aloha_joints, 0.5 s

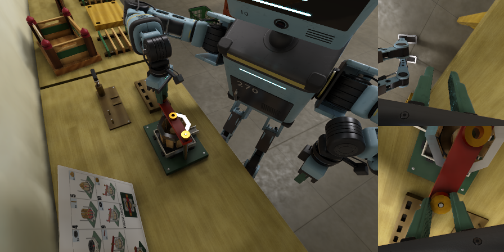R joints 141 68 -98 133 106 -94 142, 365 -287 1001, 0 0 -100, 98 21 0, 28. L joints 147 65 -107 139 -75 87 -24, 341 257 982, 0 0 -100, 99 -11 0, 24. Torso joints 391. Base. Camera 774 129 1566, -50 -35 -79, -60 80 3
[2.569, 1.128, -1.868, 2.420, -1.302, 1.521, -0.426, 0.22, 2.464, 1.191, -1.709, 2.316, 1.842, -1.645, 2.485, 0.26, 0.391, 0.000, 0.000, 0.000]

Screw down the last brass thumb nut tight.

[2.569, 1.128, -1.868, 2.420, -1.302, 1.521, -0.427, 0.22, 2.465, 1.191, -1.709, 2.316, 1.842, -1.645, 2.502, 0.41, 0.391, 0.000, 0.000, 0.000]
